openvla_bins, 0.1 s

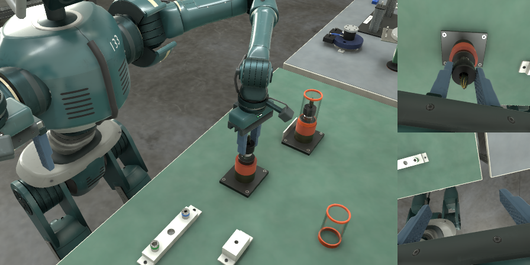R -275 78 565, 0 76 65, -60 52 -61, 110. L 123 31 959, 0 77 64, -73 44 -53, 35. Base. Camera 767, 0 -76 -65

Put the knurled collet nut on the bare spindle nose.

128 128 128 128 128 128 255 128 128 128 128 155 151 51 128 128 128
